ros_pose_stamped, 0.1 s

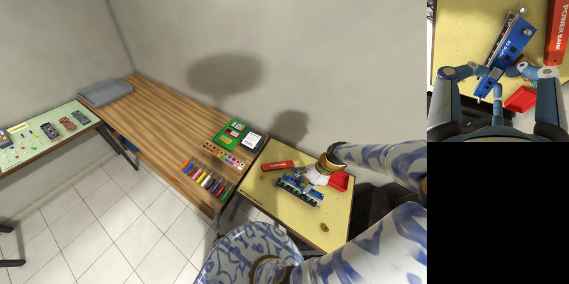R 454 20 881, 1 0 -100, 100 -2 1, 30, tips 0 -24 133, 20 11 132, -20 11 132. Base. Camera 2 196 1504, 51 38 -77, 59 -81 0
pose: {position: {x: 0.4544, y: 0.0203, z: 0.8813}, orientation: {x: 0.713, y: 0.701, z: 0.001, w: 0.003}}
gripper: {position: 0.0303}
thumb: {thumb_x: 0.0000, thumb_y: -0.0236, thumb_z: 0.1327}
index: {index_x: 0.0198, index_y: 0.0112, index_z: 0.1322}
middle: {middle_x: -0.0200, middle_y: 0.0115, middle_z: 0.1322}
base: {forward: 0.0000, left: 0.0000, turn_left: 0.000}

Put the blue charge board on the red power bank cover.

pose: {position: {x: 0.4545, y: 0.0204, z: 0.8760}, orientation: {x: 0.713, y: 0.701, z: 0.002, w: 0.004}}
gripper: {position: 0.0304}
thumb: {thumb_x: 0.0000, thumb_y: -0.0238, thumb_z: 0.1329}
index: {index_x: 0.0200, index_y: 0.0112, index_z: 0.1318}
middle: {middle_x: -0.0201, middle_y: 0.0115, middle_z: 0.1322}
base: {forward: -0.0001, left: 0.0000, turn_left: 0.000}
